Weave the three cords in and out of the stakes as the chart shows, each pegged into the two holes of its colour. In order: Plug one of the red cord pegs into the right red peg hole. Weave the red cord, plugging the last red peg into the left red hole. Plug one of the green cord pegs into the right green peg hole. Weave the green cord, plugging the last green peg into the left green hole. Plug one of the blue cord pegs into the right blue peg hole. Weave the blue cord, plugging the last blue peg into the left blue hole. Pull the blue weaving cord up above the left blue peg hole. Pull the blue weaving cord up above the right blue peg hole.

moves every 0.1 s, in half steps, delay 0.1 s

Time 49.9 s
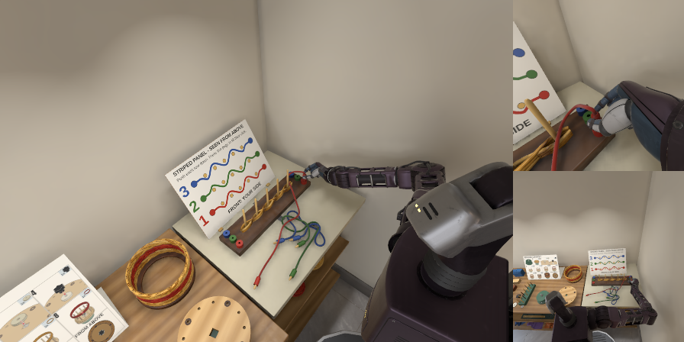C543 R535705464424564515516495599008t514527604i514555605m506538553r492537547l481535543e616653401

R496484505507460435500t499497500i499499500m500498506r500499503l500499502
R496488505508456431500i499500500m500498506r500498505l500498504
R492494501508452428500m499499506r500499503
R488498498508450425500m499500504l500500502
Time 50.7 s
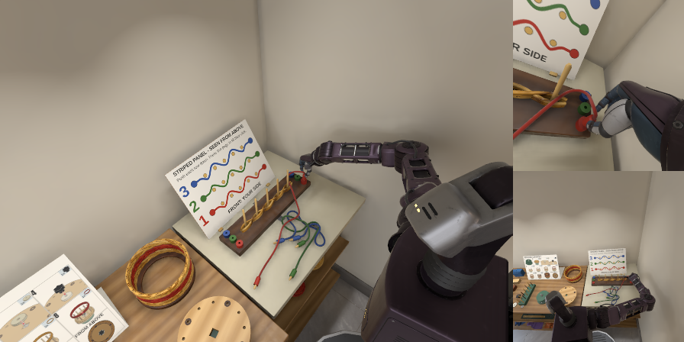C543 R535703465494600499456498590010t513523604i513556605m505536561r492534553l482533548e604642410

Rm500500501l500500501
R500498497l500500501
Rr500500501l500500501
Rt499504500i500495500l500500501
R501500496
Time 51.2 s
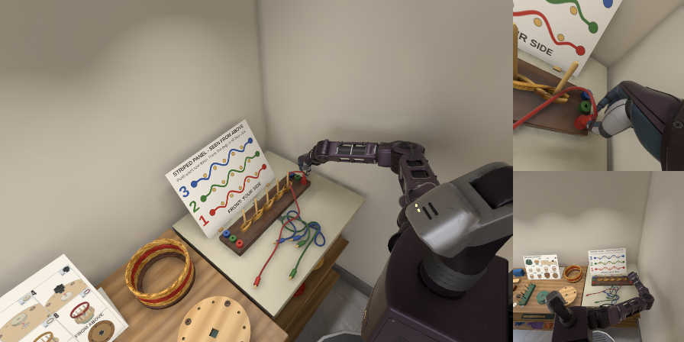C543 R534703465501600500452501588010t513523604i513556605m505536562r492534555l482533549e602643410

R502500494i501495500
Rt500504500i501494500
hold
R498502499t500504500i500497500
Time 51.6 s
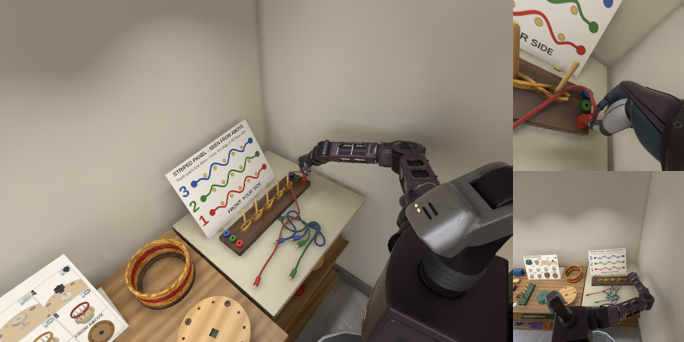C543 R535703464501600500452500588004t512528604i513551606m505536562r492534555l482533550e602642410

R497506500t500504500i500501499
R497510500t500501500i500499499
R498516499t501507498i502490497m500500499r500500499
R500520497500500500500m500500498r500500498l500500499
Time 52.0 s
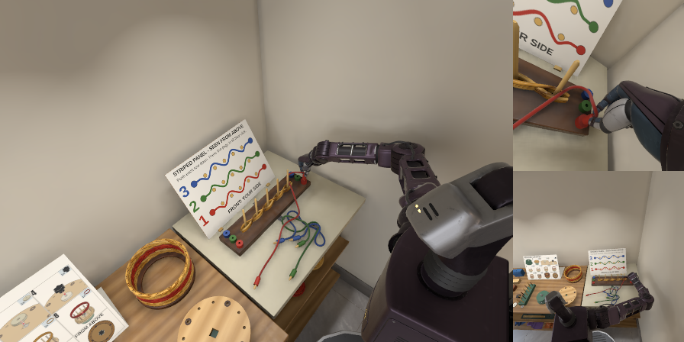C543 R534704464500600500453500588000t512530605i513550605m505537563r492534555l482533550e602643410

R500524497l500500498
R501528498m500500498r500500498
R501530498m500500498
hold
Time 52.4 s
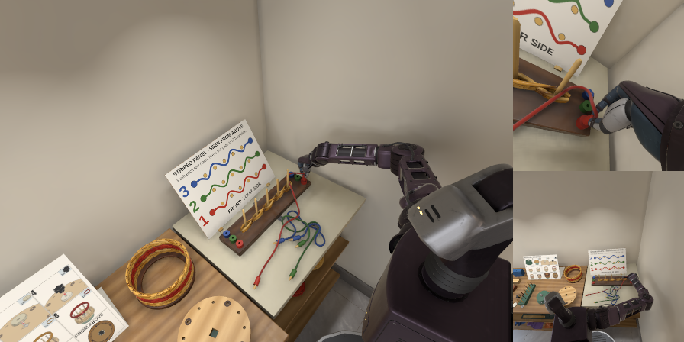C543 R534705464500600501453499588000t512529605i514547605m505537561r492534553l482533548e601644410

hold
hold
R503516497t501507498i500493498
R503510497t501502499i500499499m500500501r500500501
R501498498t501495500i499507500m500500503r500500502l501500501
